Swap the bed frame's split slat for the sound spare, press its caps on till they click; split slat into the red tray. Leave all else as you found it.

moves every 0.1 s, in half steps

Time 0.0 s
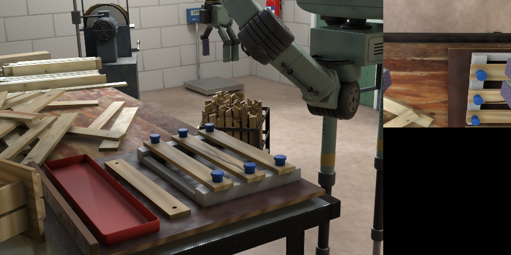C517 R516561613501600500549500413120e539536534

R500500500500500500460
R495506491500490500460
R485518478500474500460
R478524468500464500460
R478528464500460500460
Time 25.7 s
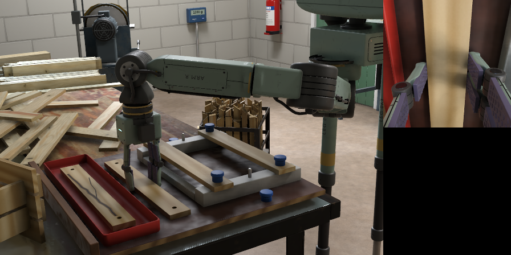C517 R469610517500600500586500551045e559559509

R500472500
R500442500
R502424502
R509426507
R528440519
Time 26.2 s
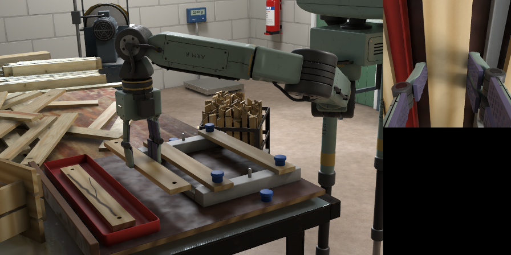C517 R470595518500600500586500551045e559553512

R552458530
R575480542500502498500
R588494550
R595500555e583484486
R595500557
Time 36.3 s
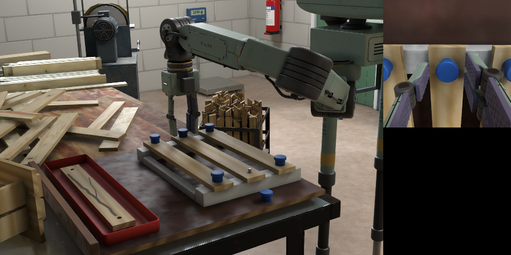C517 R491598574501600500587499549042e555553513

R517462470
R532468444
R542488425
R548500410
R551500405
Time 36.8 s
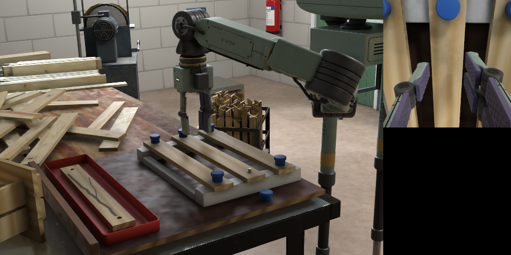C517 R500592557500600500587500549042e569555507

R553500403e602502480
R553500403e603494488
R553500405e594500493
R553500403e595498499
R553500401e589500504
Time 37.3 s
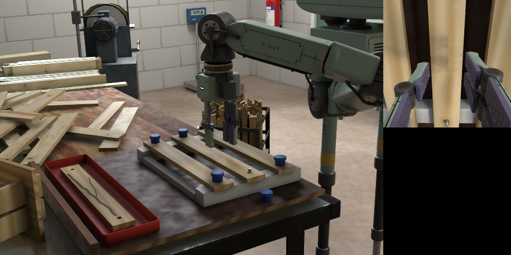C517 R514592532500600501587500549042e595556504

R553500403e579502507
R553502403e578492515
R551500405e568490516
R553498403
R551502405e552500514
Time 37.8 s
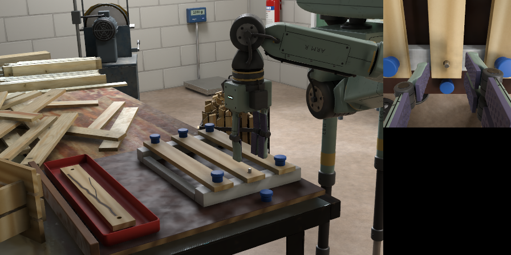C517 R528592507500600501587500549042e614556507

R545514418e546490519
R535524438e534498512
R520540463e522516501
R508550483
R500536498
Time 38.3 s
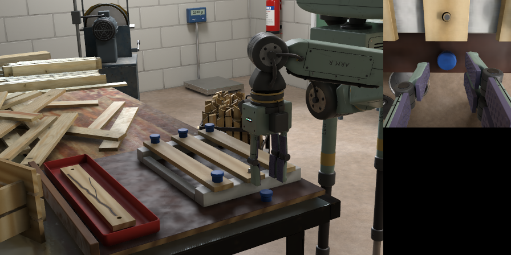C517 R534601496500600501587500549042e622558509

R500514500
hold
hold
R498518500
R498534500
R500536500
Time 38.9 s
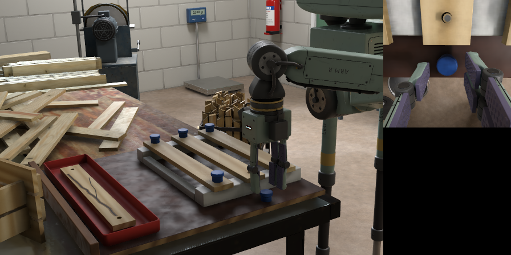C517 R534605496500600500587500549042e622560508

R500526500
R500512500
R500504500
hold
R500500500500500500460
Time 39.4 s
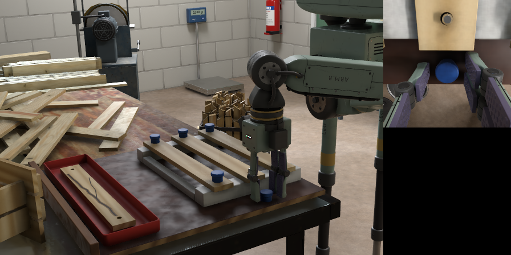C517 R534609496500600500587500549042e623562508

R500500500500500500460
R500500500500500500460
hold
hold
hold
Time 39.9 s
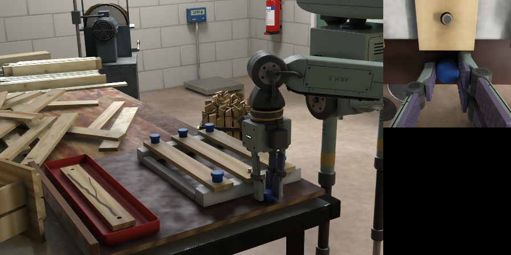C517 R534609496500600500587500549025e623562508

hold
hold
hold
hold
R500476500
R500450500
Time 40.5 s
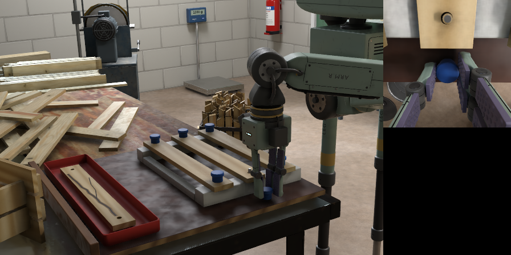C517 R534606496500600500587500549024e622562508

R498434504
R495440511
R482454532
R470472554
R468490558
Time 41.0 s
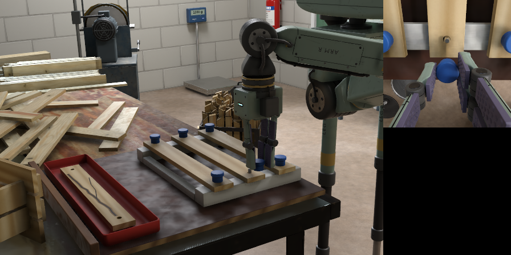C517 R530594503500600500587500549024e618554509

R474498549
R485502530
hold
hold
hold
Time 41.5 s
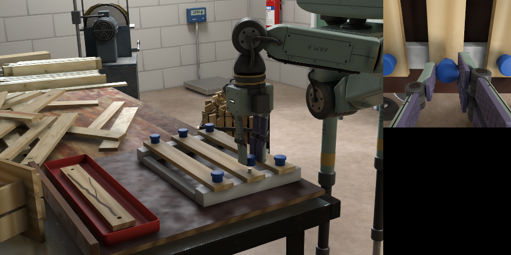C517 R527594508500600500587500549024e616553509

R498510500
R498520500
R498526500
R500524500
R500526500
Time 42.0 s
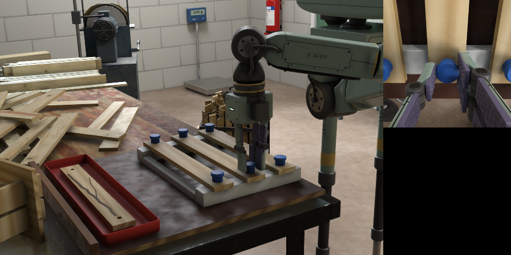C517 R527598509500600500587500549024e616555508

R500528500
R500530500
R500526500
R500512500
R500500500
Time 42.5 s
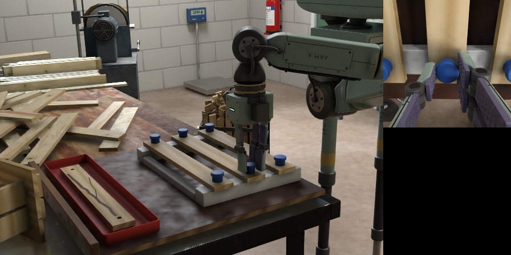C517 R527598508500600500587500549024e616555508

R500496500
hold
hold
R500496502500500498517
hold
hold
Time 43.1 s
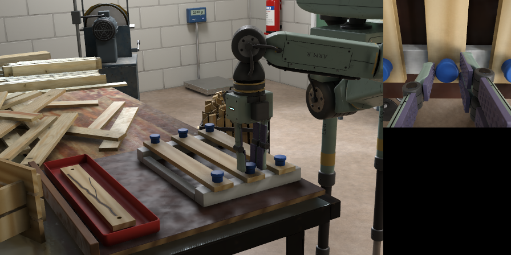C517 R527598509500600500587500549033e616555508

hold
hold
hold
R500488500500500500528
R500466500
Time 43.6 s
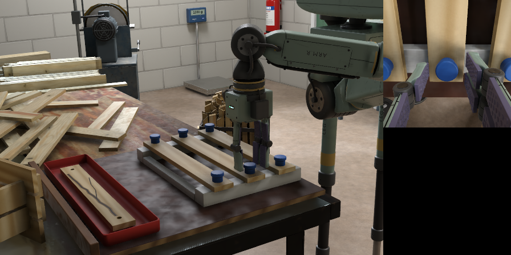C517 R527596509500600500587500549046e616554508

R500446500
R500436500
R500440500
R500446500
R500464500
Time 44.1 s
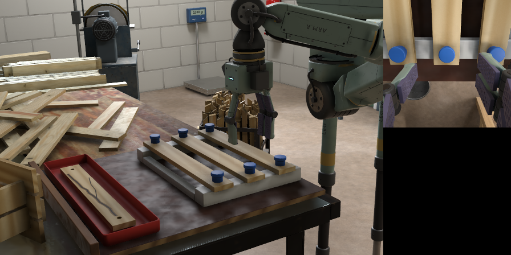C517 R527581509500600500587500549070e613548510

R500484500
R500496500
hold
hold
hold
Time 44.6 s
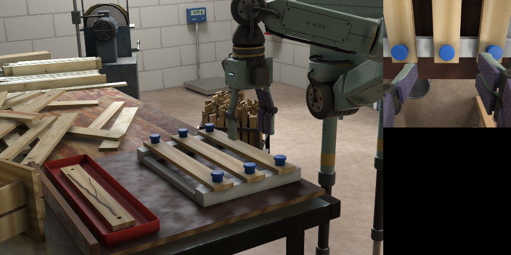C517 R527580509500600500587500549070e613547511

hold
hold
hold
hold
hold
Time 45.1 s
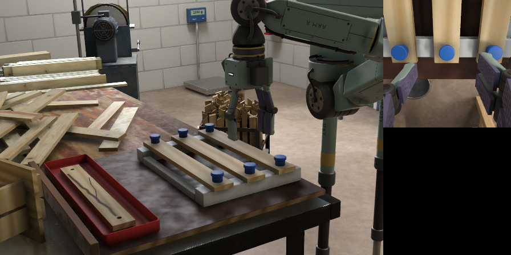C517 R527580509500600500587500549070e613547511

done
